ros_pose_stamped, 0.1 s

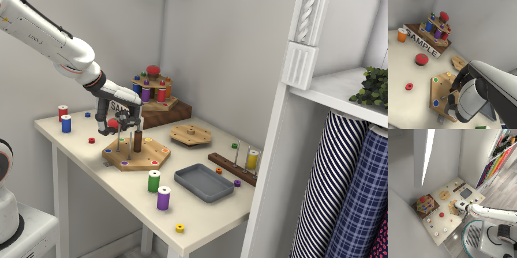R 498 -71 79, 4 -8 -100, 91 -41 7, 9, tips 24 44 154, 25 89 157, 9 61 103, -14 59 89, -31 56 82. Camera -412 -619 587, 86 30 -41, 37 -92 12
pose: {position: {x: 0.4975, y: -0.0709, z: 0.0788}, orientation: {x: 0.840, y: 0.541, z: -0.003, w: 0.043}}
gripper: {position: 0.0091}
thumb: {thumb_x: 0.0241, thumb_y: 0.0445, thumb_z: 0.1542}
index: {index_x: 0.0250, index_y: 0.0888, index_z: 0.1567}
middle: {middle_x: 0.0087, middle_y: 0.0609, middle_z: 0.1030}
ring: {ring_x: -0.0144, ring_y: 0.0590, ring_z: 0.0886}
little: {little_x: -0.0305, little_y: 0.0559, little_z: 0.0820}

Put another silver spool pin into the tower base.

pose: {position: {x: 0.4965, y: -0.0705, z: 0.0785}, orientation: {x: 0.840, y: 0.541, z: -0.003, w: 0.043}}
gripper: {position: 0.0080}
thumb: {thumb_x: 0.0242, thumb_y: 0.0451, thumb_z: 0.1542}
index: {index_x: 0.0249, index_y: 0.0887, index_z: 0.1566}
middle: {middle_x: 0.0088, middle_y: 0.0620, middle_z: 0.1045}
ring: {ring_x: -0.0143, ring_y: 0.0594, ring_z: 0.0906}
little: {little_x: -0.0306, little_y: 0.0561, little_z: 0.0837}
